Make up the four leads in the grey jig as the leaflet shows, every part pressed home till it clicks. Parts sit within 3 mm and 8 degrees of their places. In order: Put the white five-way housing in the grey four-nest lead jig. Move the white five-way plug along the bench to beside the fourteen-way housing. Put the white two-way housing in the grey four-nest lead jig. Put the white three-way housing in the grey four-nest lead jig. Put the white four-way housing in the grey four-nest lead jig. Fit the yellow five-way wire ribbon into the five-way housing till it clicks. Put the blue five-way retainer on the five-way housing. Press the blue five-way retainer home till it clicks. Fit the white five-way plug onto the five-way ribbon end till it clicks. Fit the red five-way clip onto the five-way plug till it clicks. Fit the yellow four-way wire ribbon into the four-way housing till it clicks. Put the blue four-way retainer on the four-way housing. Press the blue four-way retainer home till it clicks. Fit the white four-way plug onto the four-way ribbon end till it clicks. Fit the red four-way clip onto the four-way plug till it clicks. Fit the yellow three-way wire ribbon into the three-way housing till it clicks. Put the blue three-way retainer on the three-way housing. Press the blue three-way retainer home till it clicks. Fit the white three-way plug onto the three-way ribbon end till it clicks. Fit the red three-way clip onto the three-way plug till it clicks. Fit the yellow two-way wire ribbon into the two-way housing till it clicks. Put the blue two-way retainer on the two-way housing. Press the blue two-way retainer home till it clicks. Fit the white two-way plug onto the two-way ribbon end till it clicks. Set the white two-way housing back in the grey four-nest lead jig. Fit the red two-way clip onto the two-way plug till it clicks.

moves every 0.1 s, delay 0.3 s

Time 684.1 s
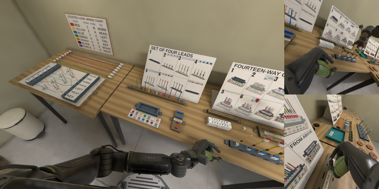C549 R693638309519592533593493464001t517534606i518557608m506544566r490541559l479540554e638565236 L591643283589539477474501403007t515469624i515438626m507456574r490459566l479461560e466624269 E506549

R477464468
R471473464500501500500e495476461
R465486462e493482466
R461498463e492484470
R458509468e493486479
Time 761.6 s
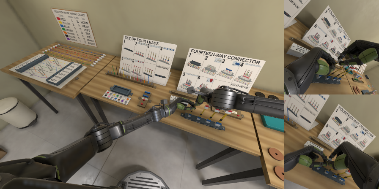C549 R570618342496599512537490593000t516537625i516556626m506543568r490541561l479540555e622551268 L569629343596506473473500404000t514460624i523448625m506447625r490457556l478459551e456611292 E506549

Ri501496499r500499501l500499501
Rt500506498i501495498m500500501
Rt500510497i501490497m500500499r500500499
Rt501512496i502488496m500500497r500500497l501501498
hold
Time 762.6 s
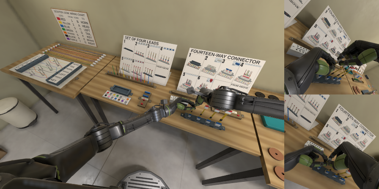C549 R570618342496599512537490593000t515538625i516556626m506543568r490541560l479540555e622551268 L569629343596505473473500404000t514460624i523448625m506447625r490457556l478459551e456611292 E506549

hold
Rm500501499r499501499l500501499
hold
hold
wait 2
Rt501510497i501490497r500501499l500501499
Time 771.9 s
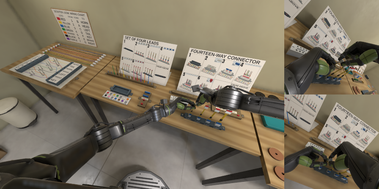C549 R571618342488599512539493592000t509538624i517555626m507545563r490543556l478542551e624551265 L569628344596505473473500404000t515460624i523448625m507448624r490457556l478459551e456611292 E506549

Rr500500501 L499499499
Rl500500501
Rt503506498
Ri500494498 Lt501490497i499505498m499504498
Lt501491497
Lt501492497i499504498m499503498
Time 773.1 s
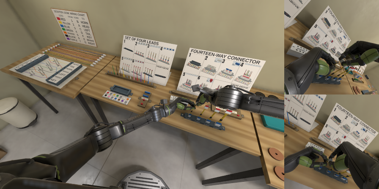C549 R571617342488599512539493592000t509538624i516555626m507545566r490543558l478541553e624550265 L569629344596505473473500404000t515461624i523448625m506448625r490457556l478459551e456611292 E506549

Rt504505499m500499503
Rt503504499i500497499r500500502l500500502
Rm500500502r500500502
Rt503504499m500500502l500500502
Rr500499502
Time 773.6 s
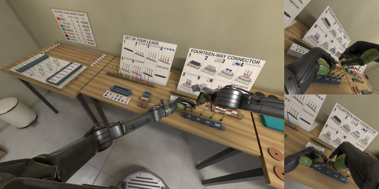C549 R571617342488599512539493592000t511537624i516555625m507543568r490541560l479540555e624550265 L569629344596505473473500404000t515461624i524448625m506448625r490457556l478459551e456611292 E506549

Lt502494498r499500501
Rm500500501
hold
R499497499t501506499i501495499
R499488499t500509498i502491498m500500499r500501499l500500499
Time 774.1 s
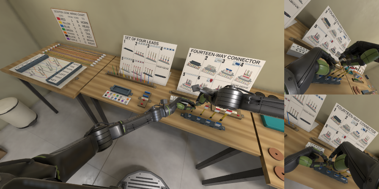C549 R571617342488599512539493592000t512537624i516556626m507543570r490540563l479540557e624550265 L569629344596505473473500404000t515461624i524448625m506448625r490457556l478459551e456611292 E506549

R502480500i502491497m500500497r500500497l500500498
R517482503
R534491504499501501500m500500497r500500497l501501498e509496478
R545501502499502501500m500500497l501501498e511498473
R549507500r499501498l500501498e509502474
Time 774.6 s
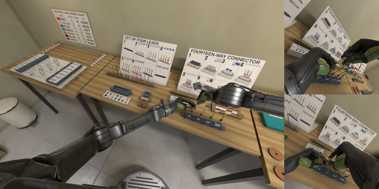C549 R571613342488599512539493592000t511538624i517555626m507543570r490541562l478540556e625549264 L569629344596505473473500404000t515461624i524448625m506448625r489458557l478459551e456611292 E506549

R550511496499501500500m500501498
R549513493499502500500
R548514490r500501499
R547515487500501500500
R546517484500502500500
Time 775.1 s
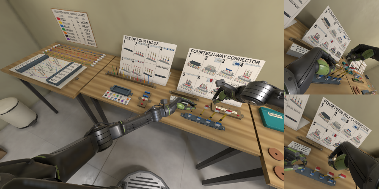C549 R595614343487599511541495591000t510538624i517555626m507544565r490541558l478541553e629549250 L569629344596506473473500404000t515461624i524448625m506448625r489458557l478459551e456611292 E506549

R544519482 Lt500494498i499504499m500502499
R540522478499501499500
R536525475499502499500
R530529474
R524533473500501500500
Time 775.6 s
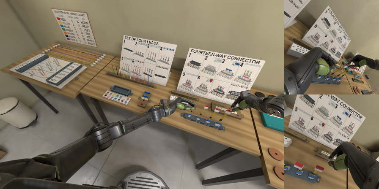C549 R623625335488599510544496590000t510538624i517555626m507544565r490542558l478541553e632552235 L569629344596505473473500404000t515461624i524448626m506447625r489458557l478459551e456611292 E506549

R514532479500501500500
R506529488500501500500
R501523495
R499517498
R498509499
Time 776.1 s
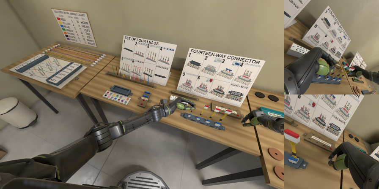C549 R636641323488599510546497589000t510538624i517554626m507545565r490542558l478541553e632554231 L569629344596506473473500404000t515461624i524448626m506447625r489458557l478459551e455611293 E506549

R499501499500501499500
hold
hold
hold
hold
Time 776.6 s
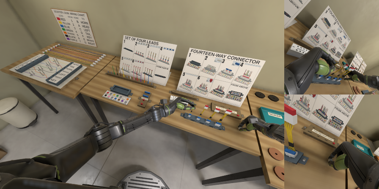C549 R636650322488599510546497589000t510538624i517554626m507545565r490542558l478541553e632556234 L569629344596505473473500404000t515461624i524448626m506447625r489458557l478459551e455611292 E506549

hold
R500498500
hold
R499499499
hold
hold
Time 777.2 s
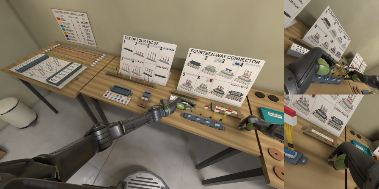C549 R637649322488599510547497588000t510538624i517554626m507544565r490542558l478541553e632556235 L569629344596505473473500404000t515461624i524448626m506447625r489458557l478459551e455611292 E506549

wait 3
R498500500498500499500
R498502500496500498500e500498509
R498503500497499498500
R499502500498500499500
R499502498
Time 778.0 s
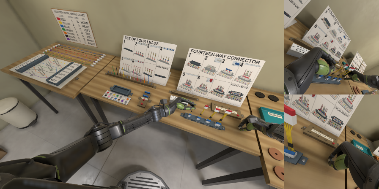C549 R637650322489599508547498588000t510538624i517554626m507545565r490542558l478541553e632556235 L569629344596505473473500404000t515461624i524448626m506447625r489458557l478459551e455611293 E506549

hold
hold
hold
Rt501504499i500496499
Rt499500500i500499500
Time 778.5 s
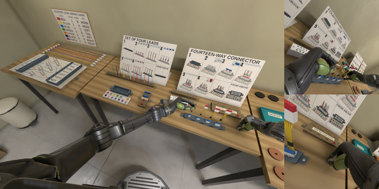C549 R637651322490599505547500589000t510538624i517555626m507545565r490542558l478541553e631556238 L569629344596505473473500404000t515461624i524448626m506447625r489458557l478459551e456611293 E506549

Rt500498500i500502500
Rt500495500i500504500
Rt502490500i499509499m500500502r500500502l500500501
Rt504490500i498509499m500501504r500500503l500500503
Rt506491500i498508499m500501504r500499504l501498505 Lt502493498i499504498
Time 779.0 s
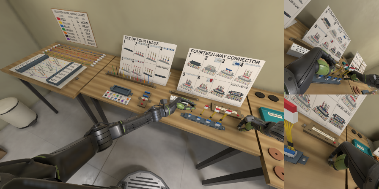C549 R637651322490599505547500589000t509537624i517557626m507544565r490542558l478541553e632556238 L569629344596505473473500404000t515461624i524448626m506447625r489458557l478459551e456611293 E506549

Rt505494500m500499506r500500504
Rt503499500i499500500m499498506r500499505l501498504
Rt500506499i500498500m500499503r500499503l500500502
Rt500508499m500500499r500499500l500500499
Rm500500497r500500497
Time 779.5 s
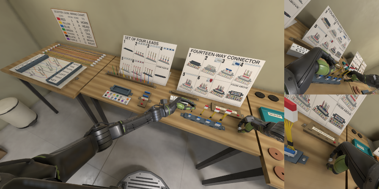C549 R637651322490599505546500589014t516526624i515566624m507544571r490541563l479539558e631556238 L569629344596505473473500404000t515461624i524448625m506447625r489458557l478459551e456611293 E506549

Rt500503500m500500497l501500497
Rm500500497r500501498
R499498499500498499500r500501498l500501498
R499497499500495499500i500499500
R500497500500492499500
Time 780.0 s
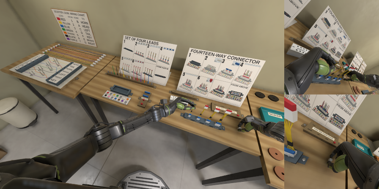C549 R637651322490599505546500589005t516534623i515564624m507544570r490541562l479539556e631556238 L569629344596505473473500404000t515461624i524448625m506447625r489458557l478459551e455611292 E506549

R500497500500491499500i500499500
R500498499500491499500t500498501i500501501m500500506r500499505l500499504
R499498499500493499500t500501500i500499500m500500503r500499503l501499503
R498498499500496499500t500496501i500500501m500500502l500500502
Rm499500502r500500502l500500502
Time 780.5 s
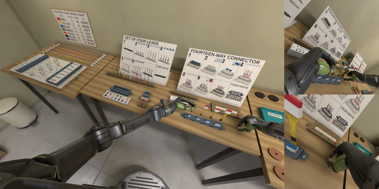C549 R637651322492600503535500594004t516534623i515563625m507543569r490541561l478540555e631555238 L569629344596505473473500404000t515461624i524448625m506447625r489458557l478459551e455611293 E506549

R499499499
hold
hold
hold
hold
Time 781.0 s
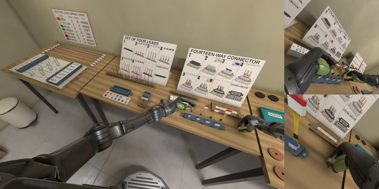C549 R637651322493600503530500595009t516530625i516564626m506543574r490540566l478539560e631555238 L569629344596505473473500404000t515461624i524448625m506447625r489458557l478459551e455611293 E506549

R497499499
hold
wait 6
R499499499500499500500
hold
hold
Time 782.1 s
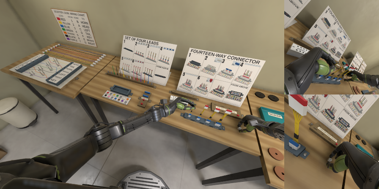C549 R637651322492600503530500595009t516530625i516564626m506543574r490540566l478539560e631555238 L569629344596505473473500404000t515461624i524448625m506447625r489458557l478459551e455611292 E506549

hold
Rt499506500i500494500
hold
Rt500506500i501493500
R499499499t500505500i501493500
Rt500505500i501493500
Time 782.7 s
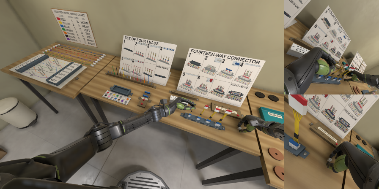C549 R637651322492600503530500596007t515531625i516563626m506543574r490540566l478539560e631555238 L569629344596505473473500404000t515461624i524448625m506447625r489458557l478459551e455611293 E506549

Rt500502499i500496498
Rt501507497i501493497m501500498r500500499l501500498
Rt501509497i501492497m501500497r500500497
Rm500500497l501500497
Rm500500497r500500497
